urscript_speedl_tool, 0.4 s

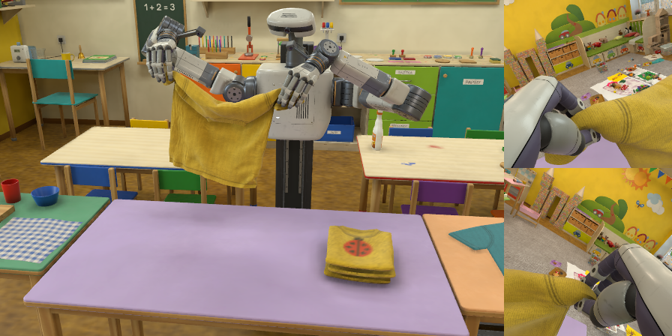R -246 273 1419, 6 86 -50, -11 -50 -86, 0, tips 16 37 124, 23 52 126, 2 48 126, -12 47 122, -28 49 109. L 85 334 1372, -51 82 -27, 23 43 88, 0, tips 14 -38 125, 20 -51 126, 5 -50 126, -12 -46 122, -28 -49 110. Camera 752, 0 37 93, 100 1 0

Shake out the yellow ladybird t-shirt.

speedl(in_tool([-0.014, -0.009, 0.011, -0.02, 0.06, 0.00]), a=5) # right
rq_move(255) # right
set_thumb([0.000, 0.000, 0.000]) # right
set_index([0.000, 0.000, 0.000]) # right
set_middle([0.000, 0.000, 0.000]) # right
set_ring([0.000, 0.000, 0.000]) # right
set_little([0.000, 0.000, 0.000]) # right
speedl(in_tool([0.019, -0.036, -0.091, 0.17, -0.36, 0.01]), a=5) # left
rq_move(255) # left
set_thumb([0.000, 0.000, 0.000]) # left
set_index([0.000, 0.000, 0.000]) # left
set_middle([0.000, 0.000, 0.000]) # left
set_ring([0.000, 0.000, 0.000]) # left
set_little([0.000, 0.000, 0.000]) # left
